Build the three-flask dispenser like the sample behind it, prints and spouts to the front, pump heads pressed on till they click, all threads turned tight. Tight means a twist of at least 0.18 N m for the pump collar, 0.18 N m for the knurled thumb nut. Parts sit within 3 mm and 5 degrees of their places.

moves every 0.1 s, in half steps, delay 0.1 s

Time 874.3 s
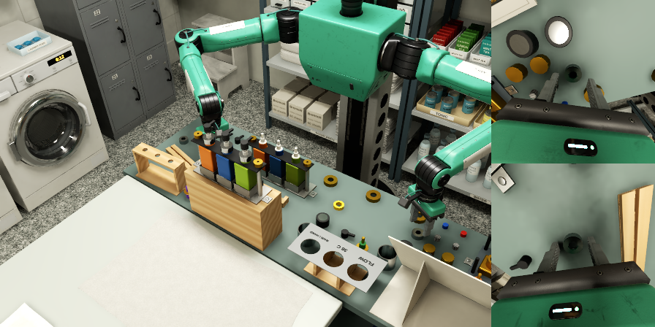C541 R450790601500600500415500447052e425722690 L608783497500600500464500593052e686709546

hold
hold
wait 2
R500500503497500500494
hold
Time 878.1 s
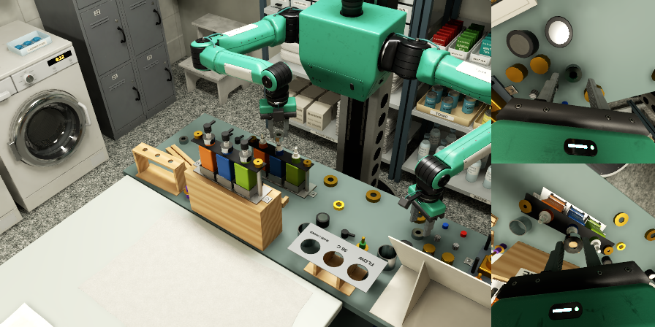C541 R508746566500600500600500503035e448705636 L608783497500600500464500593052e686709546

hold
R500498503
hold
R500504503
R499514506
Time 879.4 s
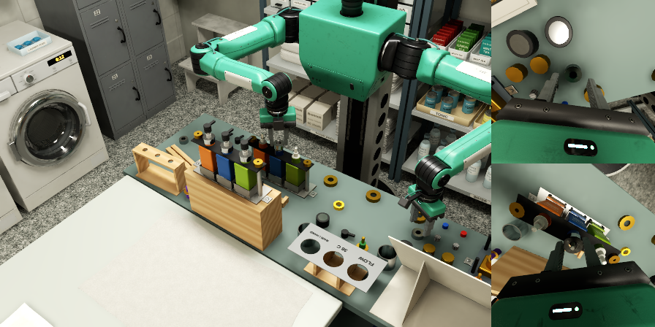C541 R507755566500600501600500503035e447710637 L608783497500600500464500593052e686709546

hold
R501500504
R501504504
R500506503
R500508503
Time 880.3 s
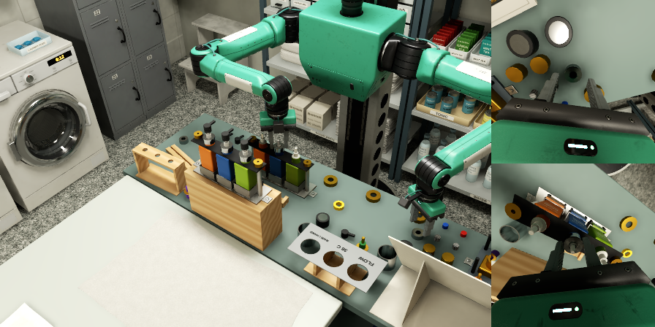C541 R507758566500600501600500503035e447712637 L608783497500600500464500593052e686709546

R500500503
hold
hold
R500500503500542500500
R500500503500588500500e500496500
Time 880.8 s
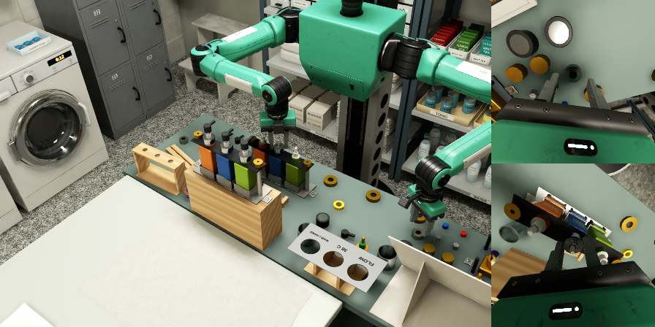C541 R507758566500600501600500500035e447712637 L608783497500600500464500593052e686709546

R501500504500608500500
R501500504500606500500
R500500503500608500500
R500500503500608497500
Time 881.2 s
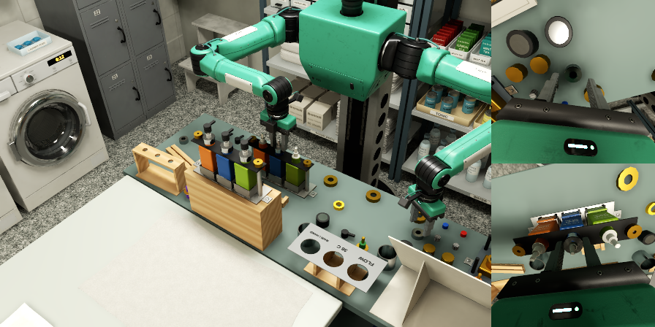C541 R507758566500600500565500424035e447711637 L608783497500600500464500593052e686709546

R498500504500608497500
R498500504500608500500
R501500504500608500500
R501500504500606500500
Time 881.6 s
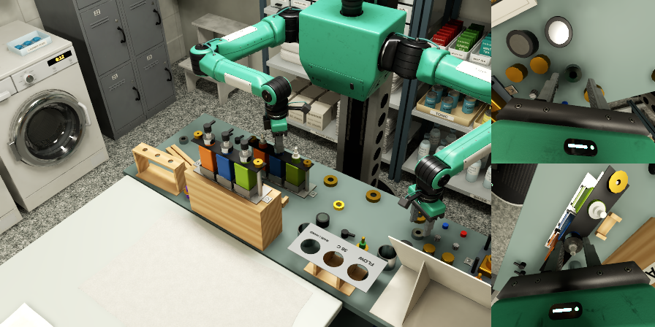C541 R507758566500600500490500400035e447711637 L608783497500600500464500593052e686709546

R500500503502606499500e502490499
R500500503502608499500
R500500503502608499500
R501500504502608499500
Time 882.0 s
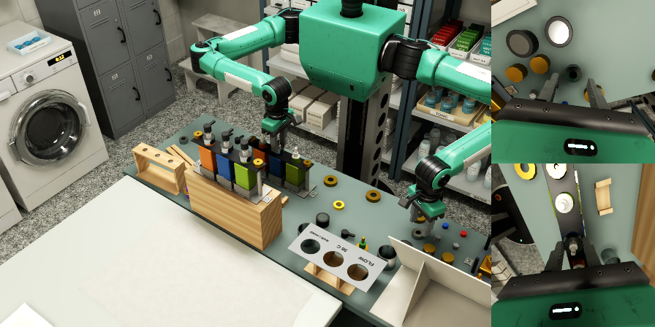C541 R507758566500600500429500429035e447709637 L608783497499600500464500593052e686710546

R501500504502608499500
R501500504502608499500
R501500504502606499500
R501500504500608500500
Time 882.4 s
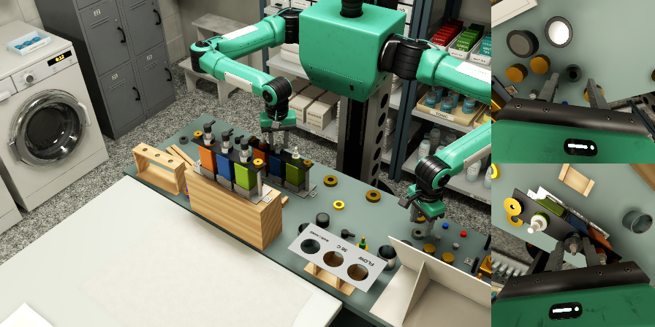C541 R507759566500600500400500501035e447709637 L608783497500600500464500593052e686710546

R500500503500608500500
R500500503500608497500
R500500503500608497500
R500500503500610500500
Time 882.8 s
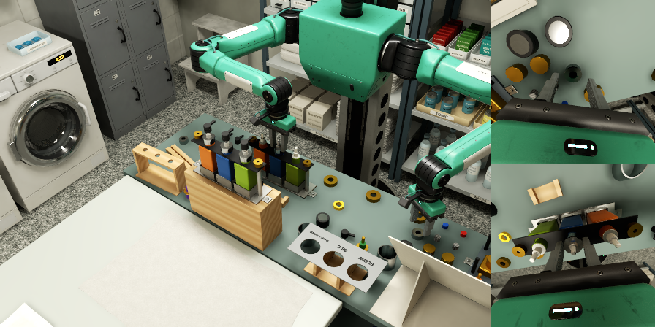C541 R507759566500600500430500572035e447708637 L608783497500600500464500593052e686710546

R500500503500608500500
R501500504500608500500
R500500503500608500500
R500500503502600499500
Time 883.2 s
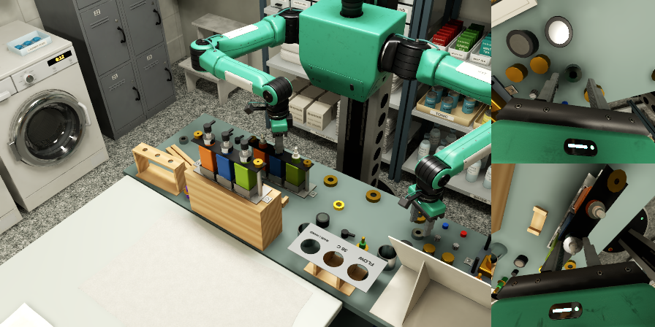C541 R507759566499600500502500600035e447707637 L608783497500600500464500593052e686710546

R500500503500564497500
R501500504500524500500
hold
hold
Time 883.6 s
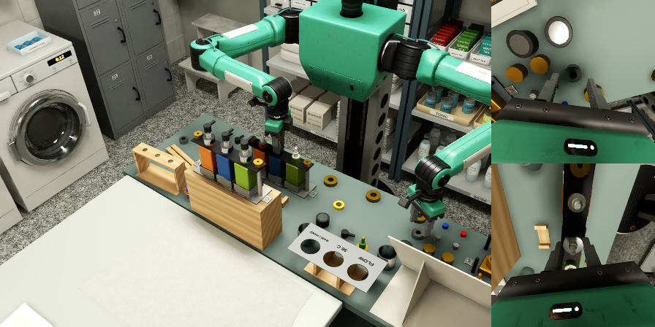C541 R507759566500600500540500592035e447707637 L608783497500600500464500593052e686710546

R500500503500500500510
R498500504500500500507
R500500503500492500500
R500498503500454500500
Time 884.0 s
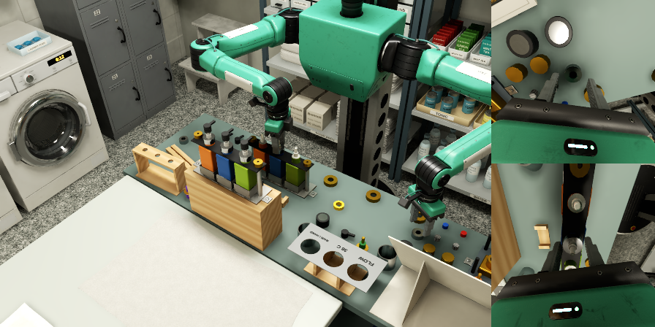C541 R507759566499600500539500592042e447707637 L608783497500600500464500593052e686710546

R500498503500414500500
R500498503500396500500
R500498503497392500500
R500498503497390500500
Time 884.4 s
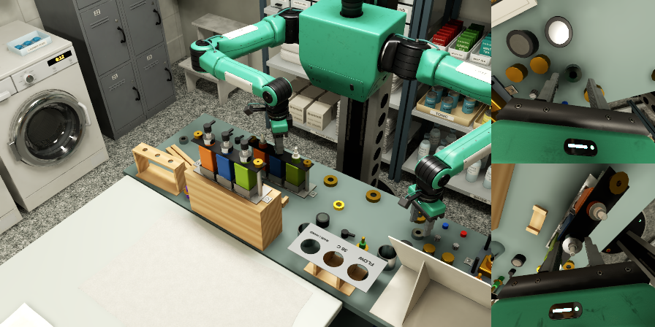C541 R507759566499600501480499598042e447708637 L608783497500600500464500593052e686710546

R500498503498390501500
R500498503498390501500
R501498502498390501500
R500498503500392500500
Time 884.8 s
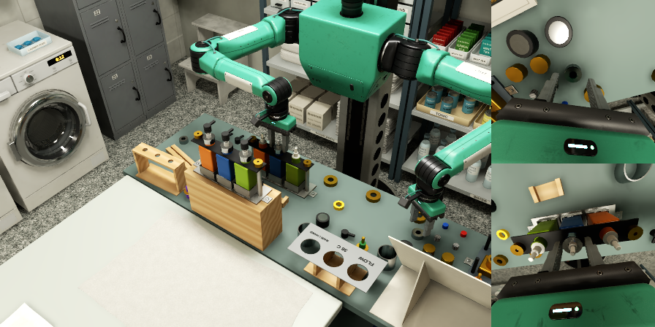C541 R507759566500600500410500544042e447709637 L608783497500600500464500593052e686710546

R500498503500390500500
R500498503498390501500
R501498504498392501500
R501498504498392501500
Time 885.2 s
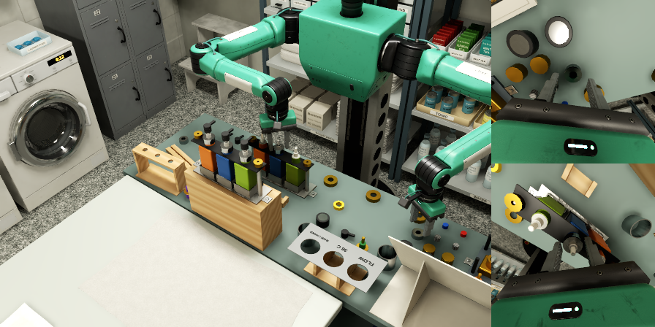C541 R507759566500600500406500465042e447710637 L608783497500600500464500593052e686710546

R500498503500392500500
R500498503500390500500
R500498503500390500500e500496500
R500498503498390501500
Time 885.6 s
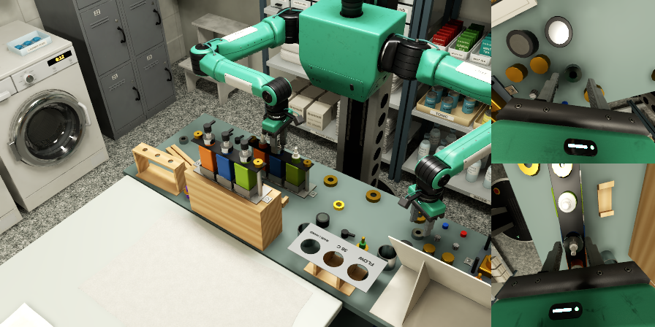C541 R507759566500600500451500413042e447711637 L608783497500600500464500593052e686710546

R500498503498390501500
R501500504500390500500
R500498503500390500500
R500498503500390500500
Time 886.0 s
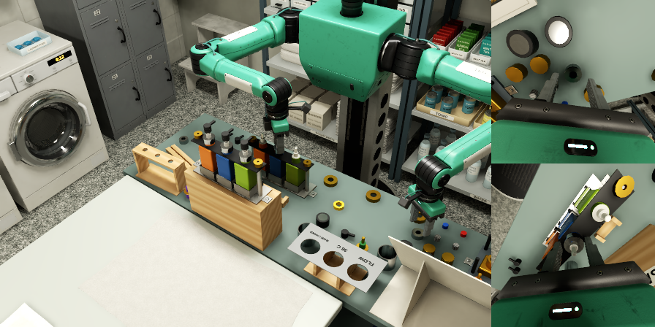C541 R507759566500600500528500404042e447711637 L608783497500600500464500593052e686710546

R500498503498390501500
R500498503498392501500
R500498503500390500500
R500498503500392500500
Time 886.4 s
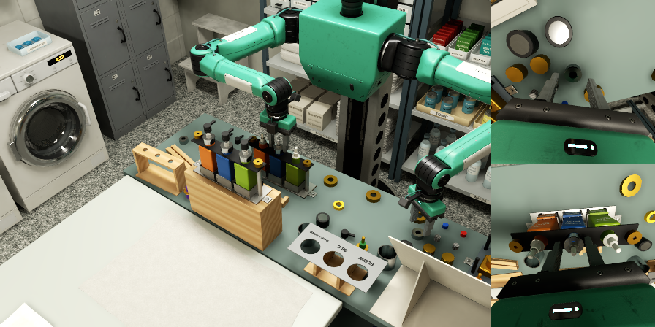C541 R507759566500600500589500454042e447711637 L608783497500600500464500593052e686710546

R501500504500398500500
R501500504500436500500
R500498503500476500500
hold
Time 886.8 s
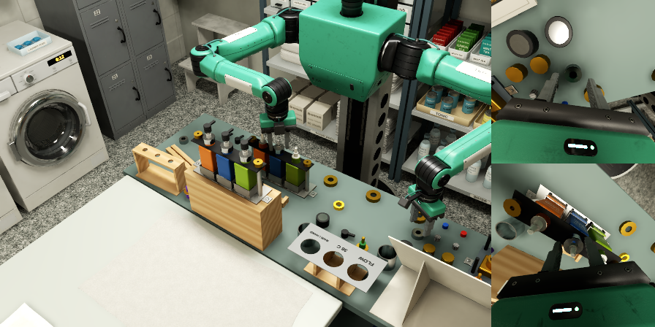C541 R507759566500600501599500511042e447712637 L608783497500600500464500593052e686710546

R500498503498500501488
hold
hold
hold
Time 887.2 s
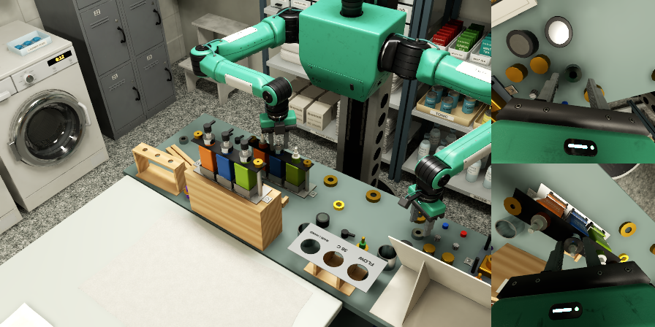C541 R507759566500600500599500512035e447712637 L608783497500600500464500593052e686710546

R500498503500508500494
R500498503500546500500
R500498503500586500500
R500498503500604500500
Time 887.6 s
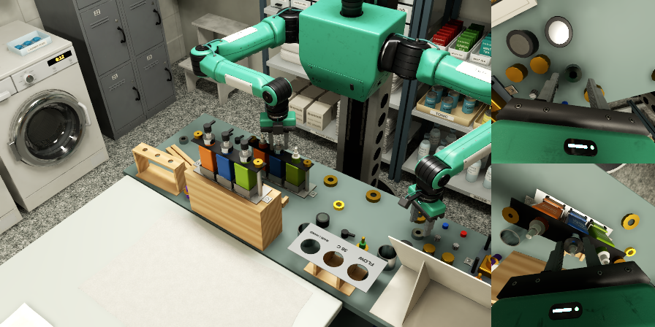C541 R507759566500600500598500479034e447712637 L608783497500600500464500593052e686710546

R500498503500608500500
R500498503500610500500
R500498503500608500500
R500498503499608498500e500496500
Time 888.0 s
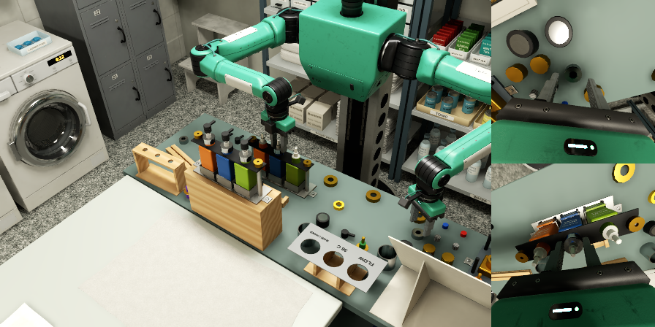C541 R507759566500600500562500422034e447712637 L608783497500600500464500593052e686710546

R500498503499610498500
R500500503502610499500
R500500503502610499500
R499498506500610500500
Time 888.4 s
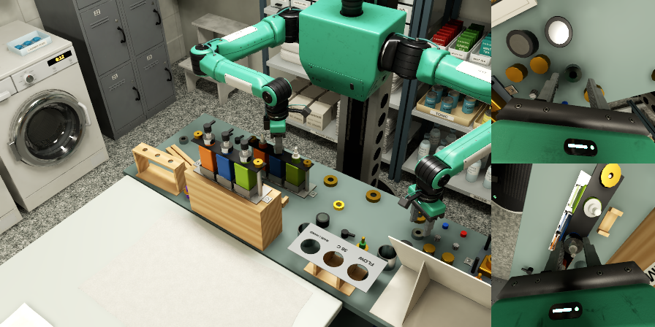C541 R507759566500600500486500401034e447711637 L608783497500600500464500593052e686709546

R499498506500608500500
R498498504502608499500
R498500504502610499500
R499498506502610499500
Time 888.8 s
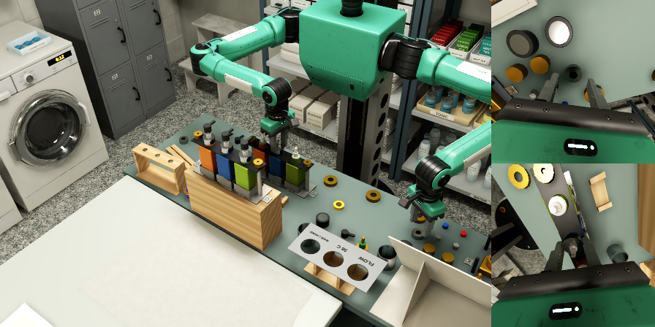C541 R507759566500600500414500450034e447711637 L608783497500600500464500593052e686709546

R499498506500610500500e502490499
R499500506500610500500
R501500504502610499500
R501500504502608499500
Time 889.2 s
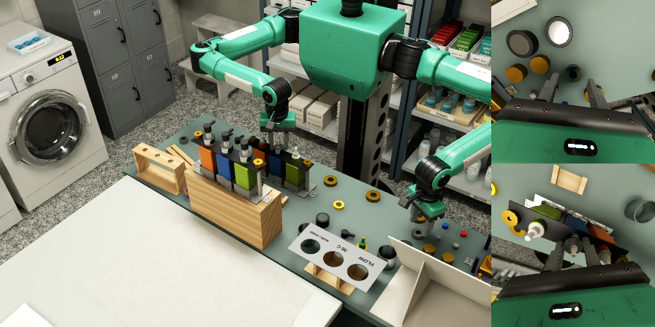C541 R507759566500600499402500518034e447709637 L608783497500600500464500593052e686710546

R501500504502608499500
R501500504502610499500
R501500504502610499500
R501500504502610499500
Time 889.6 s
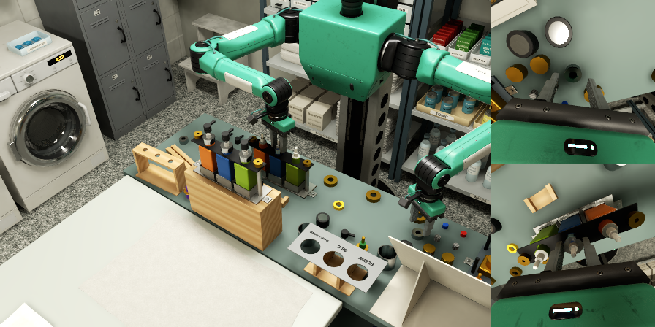C541 R507759566500600500444500583034e447709637 L608783497500600500464500593052e686710546

R501500504502610499500
R501500504500610500500
R500498503500602500500
R500498503502566499500
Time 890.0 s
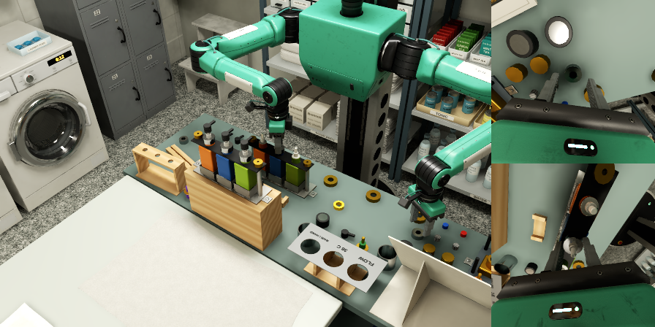C541 R507760566499600500521500598034e447708637 L608783497500600500464500593052e686710546

hold
R501498504500504500500
hold
hold
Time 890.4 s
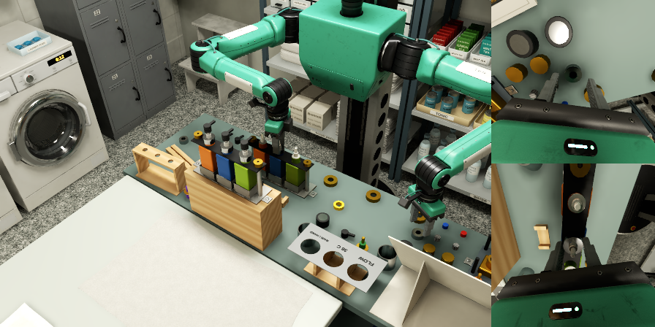C541 R507760566499600500540500592034e447708637 L608783497500600500464500593052e686710546

R500498503500500500510
R500498503502500499507
hold
hold
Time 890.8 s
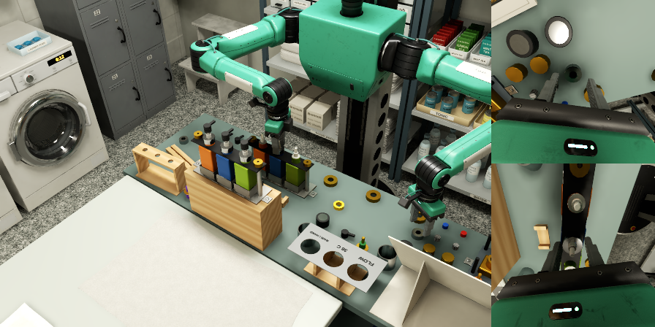C541 R507760566500600501540500592041e447708637 L608783497500600500464500593052e686710546

R500498503500492500500
R500498503498456501500
R500498503497418500500
R500498503500398500500
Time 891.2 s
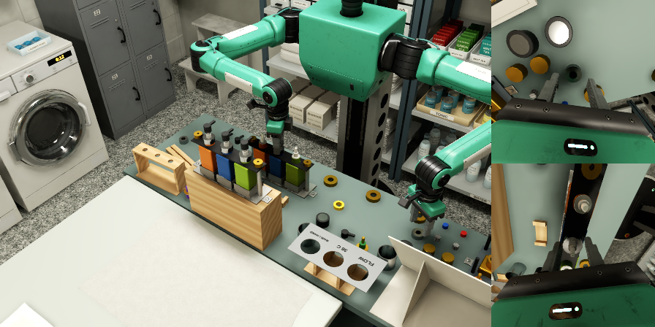C541 R507760566499600500519500598041e447708637 L608783497500600500464500593052e686710546

R500498503498394501500
R501500502498392501500
R500500503498394501500
R501498504500394500500
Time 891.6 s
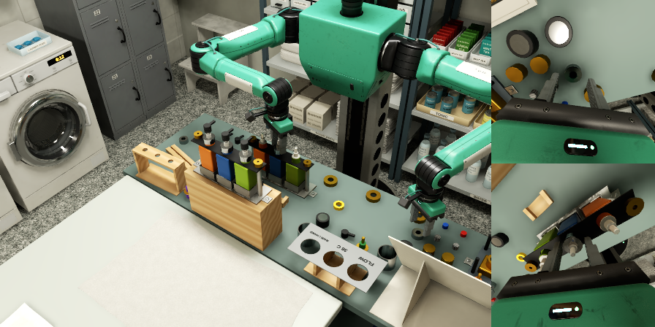C541 R507760566499600500445500583041e447709637 L608783497500600500464500593052e686710546

R501498504500394500500
R500498503500392500500
R500498503498392501500
R500498503498394501500
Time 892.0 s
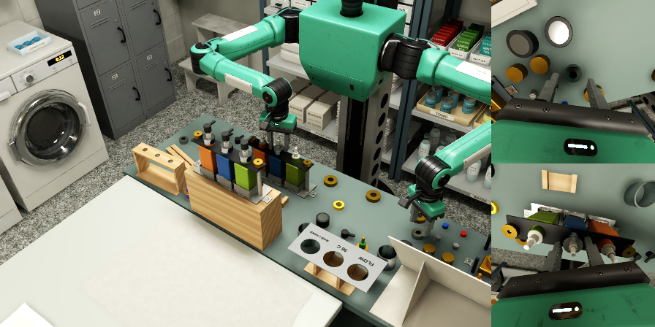C541 R507760566500600500402500520041e447710637 L608783497500600500464500593052e686710546

R500498503498394501500
R500498503500394500500
R500498503500394500500
R500498503499394498500e500500500
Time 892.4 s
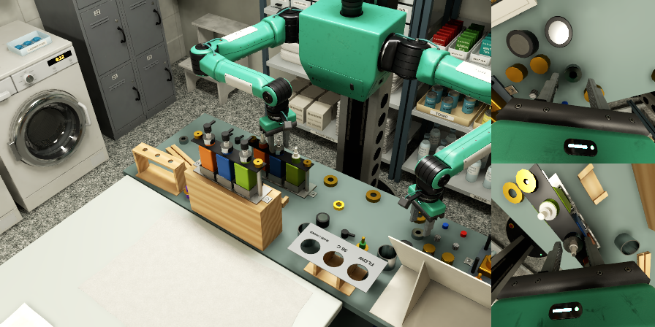C541 R507760566500600500416500445041e447711637 L608783497500600500464500593052e686710546

R500498503497400500500
R501498504498436501500
R501500504500476500500
R500498503500496500500
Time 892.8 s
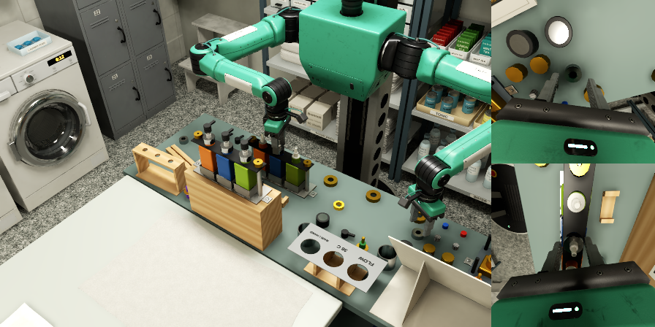C541 R507760566500600500460500408041e447711637 L608783497500600500464500593052e686709546

R498498501500500500488
R500498503
hold
hold
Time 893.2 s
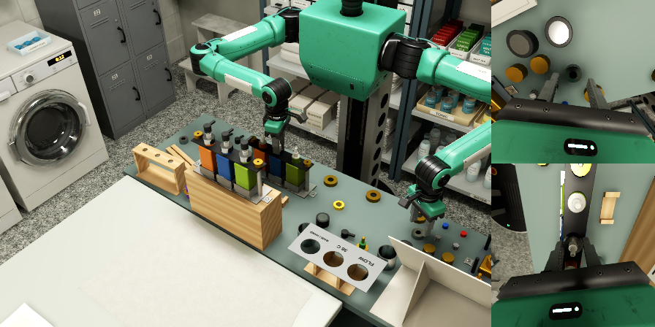C541 R507760566500600500461500408035e447711637 L608783497500600500464500593052e686709546

R500498503500508500500
R500498503500540500494
R500498503500574500500
R500498503500592500500
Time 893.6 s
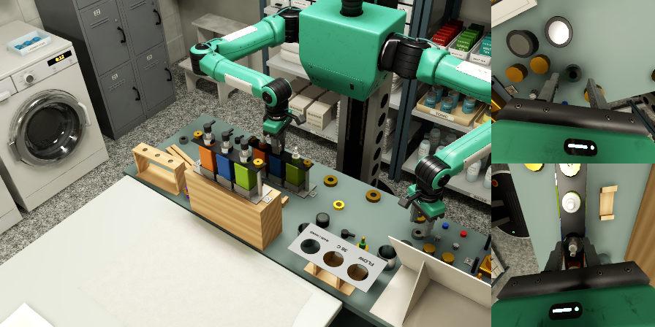C541 R507760566500600500443500418034e447711637 L608783497500600500464500593052e686709546

R500498503500594500500
R500498503500596500500
R500498503500596500500
R500498503500596500500
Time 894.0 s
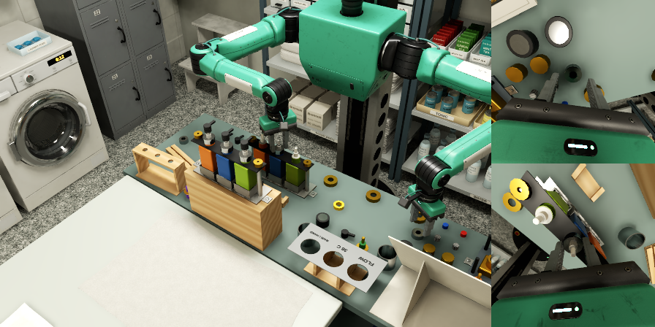C541 R507760566500600500404500474034e447711637 L608783497500600500464500593052e686709546

R501498504500594500500
R501498504502596499500
R500498503502592499500
R500498503500580500500e500496500
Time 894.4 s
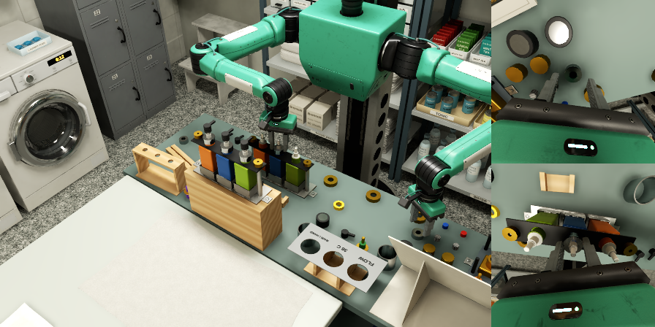C541 R507760566500600500409500542034e447710637 L608783497500600500464500593052e686709546

R500498503500564500500
R500498503500556500500
R500500503500552500500
R501500504500552500500
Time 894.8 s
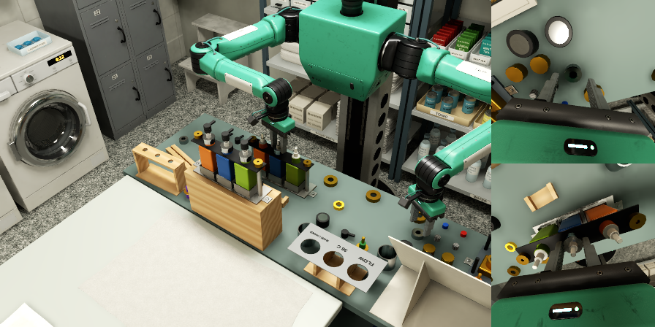C541 R507760566500600500442500582034e447710637 L608783497500600500464500593052e686709546

R500498503500552500500
R498498504500554500500
R498498504500554500500
R501498504500554500500
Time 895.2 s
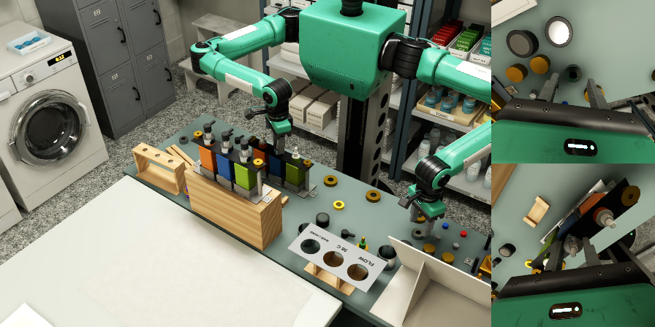C541 R507760566499600500472500596034e447709637 L608783497500600500464500593052e686709546

R500498503500492500500
hold
hold
hold
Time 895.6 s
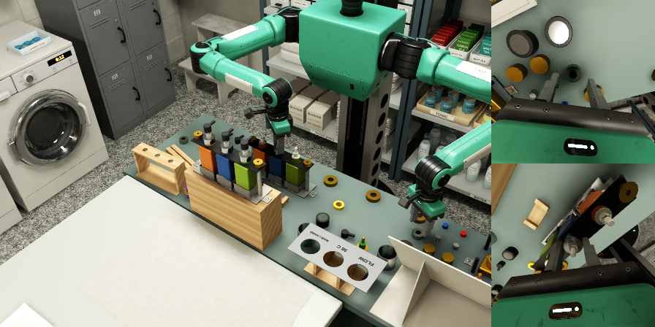C541 R507760566499600500474500596034e447709637 L608783497500600500464500593052e686709546

hold
R501498504500506500500
R501498504500512500500
R500498503500514500500
R500498503500514500500
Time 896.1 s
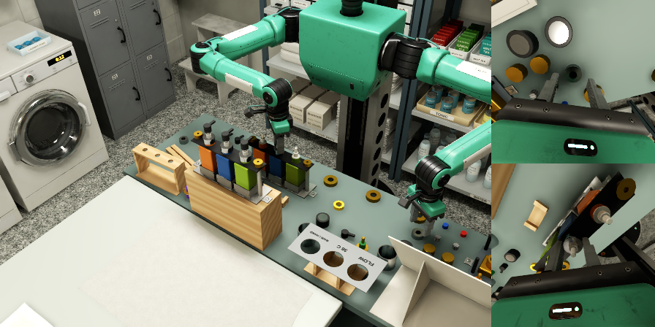C541 R507760566499600500479500598034e447709637 L608783497500600500464500593052e686709546

hold
R500498503500504500500
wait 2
R501498504500502500510 L500508503
R501496504500502500509 L498518501
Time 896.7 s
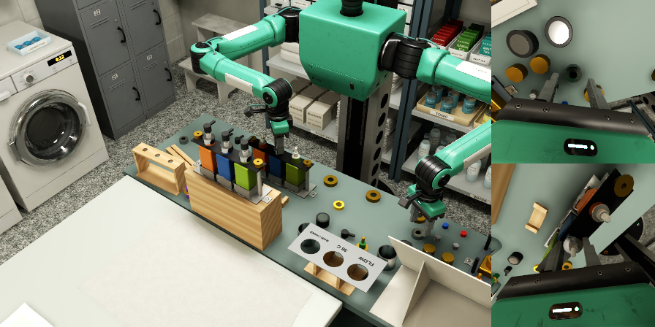C541 R507760566499600500483500599034e447709637 L608783497500600500464500593052e686709546

R500484503 L500524503
R498468504 L500522503
R491444508500496500500 L500516503
R480428516498488501509 L500510503500500500478
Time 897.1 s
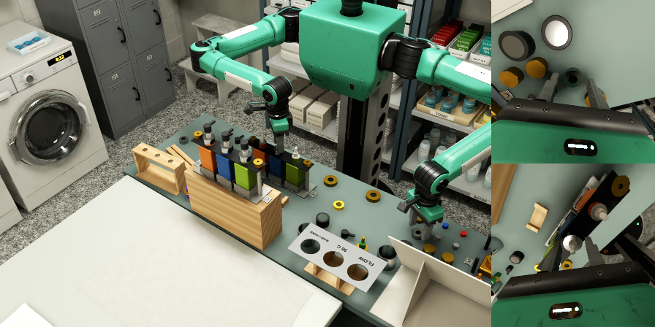C541 R507757566499600501484499599043e447708637 L608788496500600500464500593052e685710545

R446440538497464500500
R416466558500440500500
R405490563500428500500
R410502560500422500500
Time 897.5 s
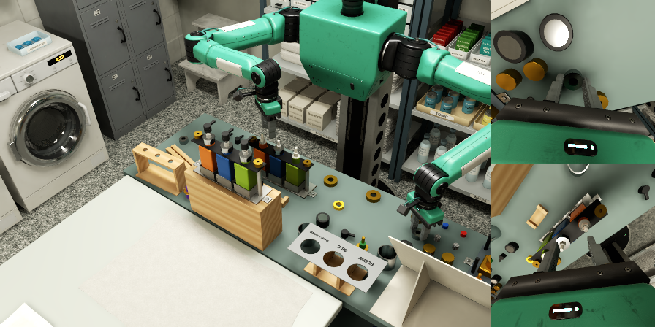C541 R497745573499600500460500592052e441703647 L608789496500600500464500593035e685710545

R420506553500420500500 L501498502500500500494
R429508549500420500500
R431514548500418503500
R433520547500420503500
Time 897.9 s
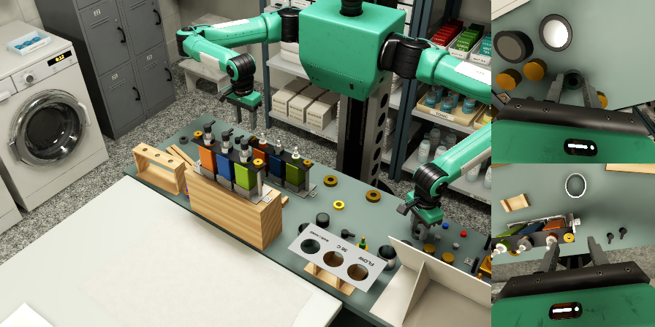C541 R479747584500600500416501555052e432707663 L608789496500600500464500593035e685710545

R432522545500420500500
R434524546500418500500
R436522545498418501500e486512564
R436522545498420501500e488510560
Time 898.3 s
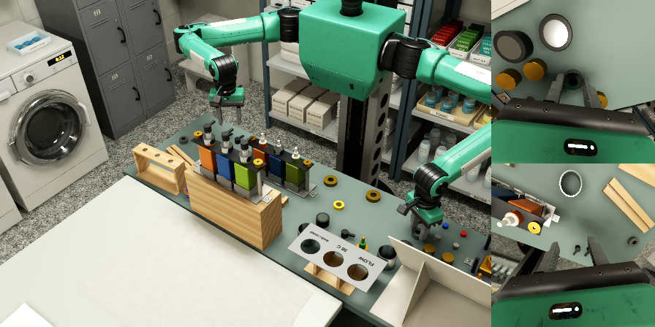C541 R465752594500600500400500498052e427711678 L608789496500600500464500593035e685710545

R435522543501420502500e491512560
R433524544501420502500e492512559
R433526547500420500500
R431526548500418500500
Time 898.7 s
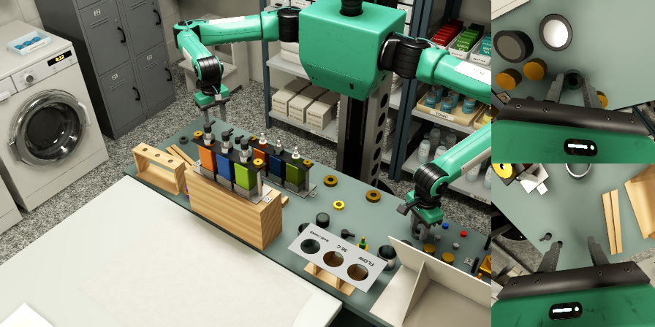C541 R451757603500600500418500443052e425713691 L608789496500600500464500593035e685710545

R428526550498418501500
R422528552500418503500
R415530557500420503500
R412536559501422502500
